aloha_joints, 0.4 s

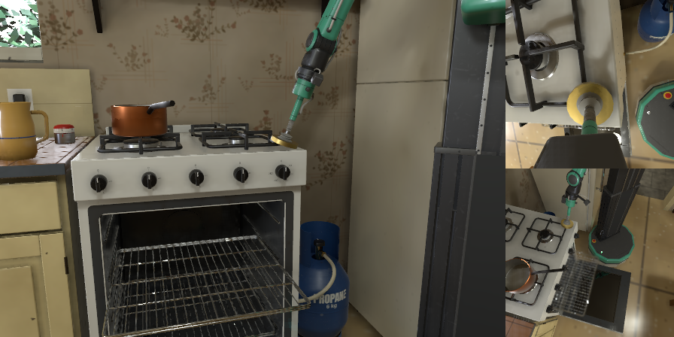R joints 99 44 55 53 41 13 1, 19 -514 661, 10 -33 -94, -64 70 -31, 0. Torso joints 934. Camera 1010 -57 793, -85 -48 -19, -49 87 0
[1.724, 0.769, 0.966, 0.921, 0.715, 0.230, 0.019, 0.00, 0.934]

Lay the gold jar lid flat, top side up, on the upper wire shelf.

[1.707, 0.730, 0.895, 1.022, 0.598, 0.265, 0.083, 0.00, 0.934]
